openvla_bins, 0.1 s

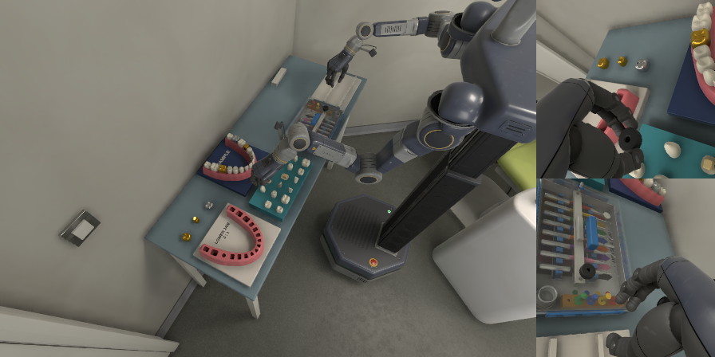R 317 -454 1324, 1 54 84, -86 44 -27, 33, tips 15 23 124, 24 71 125, 6 71 125, -10 41 66, -21 39 59. L -18 3 1040, -1 54 84, 94 -28 19, 19, tips 16 -29 124, 24 -63 125, 6 -64 125, -10 -42 56, -22 -42 51. Base. Camera 1025, 0 -54 -84

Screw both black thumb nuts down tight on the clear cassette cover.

122 143 126 129 111 104 86 128 128 128 128 128 128 128 128 128 128 128 128 128 128 128 140 115 138 129 127 127 12 128 128 128 128 128 128 128 128 128 128 128 128 128 128 128 128 128 128
